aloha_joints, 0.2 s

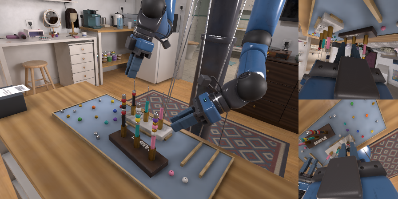R joints -29 3 110 -16 -103 47, 459 -73 198, 25 -16 -96, -39 -92 5, 14. L joints 13 -7 90 52 -68 97, 481 143 103, 46 -64 -62, 82 58 1, 22. Torso joints 801. Base. Camera 892 354 404, -71 -55 -45, -64 77 7
[0.233, -0.124, 1.567, 0.906, -1.185, 1.700, 0.24, -0.509, 0.052, 1.915, -0.272, -1.806, 0.820, 0.15, 0.801, 0.000, 0.000, 0.000]

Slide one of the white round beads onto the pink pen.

[0.216, -0.036, 1.525, 0.725, -1.240, 1.805, 0.24, -0.534, 0.065, 1.921, -0.290, -1.844, 0.859, 0.12, 0.801, 0.000, 0.000, 0.000]
